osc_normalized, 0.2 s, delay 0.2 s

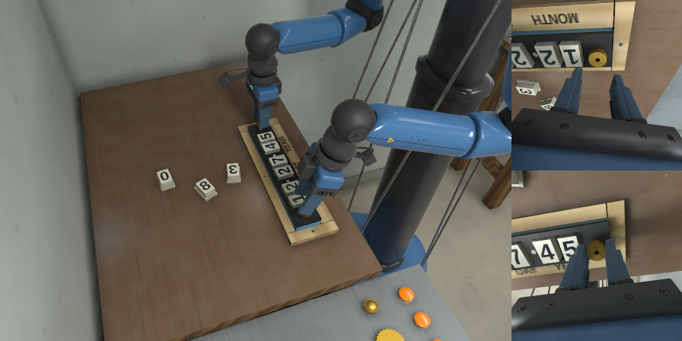R 302 -168 65, 0 0 -100, -5 -100 0, 26. L 334 124 88, 28 -10 -96, 32 95 0, 40. Base. Camera 640 577 782, -26 -61 -75, -92 40 0

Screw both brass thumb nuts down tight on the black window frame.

[0.006, -0.002, -0.031, 0.000, 0.000, 0.000, 0.64, 0.000, 0.000, 0.000, 0.000, 0.000, 0.000, 0.15, 0.000, 0.000, 0.000]
